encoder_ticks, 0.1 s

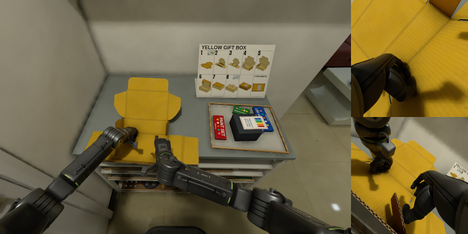R joints 24 12 -71 95 -25 -61 77, 455 80 825, 31 19 -93, 93 13 34, 25, tips 11 13 90, 13 65 92, 5 37 63, -8 34 55, -18 33 50. L joints 20 30 -37 80 23 -46 22, 540 209 756, 0 0 -100, -98 18 0, 0, tips 15 -30 87, 16 -49 87, 6 -37 61, -8 -34 54, -18 -33 49. Torso joints 791. Base. Camera 125 -1 1456, 63 0 -78, 0 -100 0
2316,2184,1238,3124,1763,1350,2925,25,11,13,90,13,65,92,5,37,63,-8,34,55,-18,33,50,2274,2390,1622,2959,2311,1526,2296,0,15,-30,87,16,-49,87,6,-37,61,-8,-34,54,-18,-33,49,791,0,0,2048

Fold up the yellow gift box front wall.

2286,2153,1214,3112,1714,1329,2948,24,14,14,90,13,65,92,5,37,62,-8,34,55,-17,33,50,2274,2381,1617,2934,2310,1537,2292,5,14,-27,90,15,-53,92,5,-37,60,-8,-34,54,-18,-33,48,790,0,0,2048
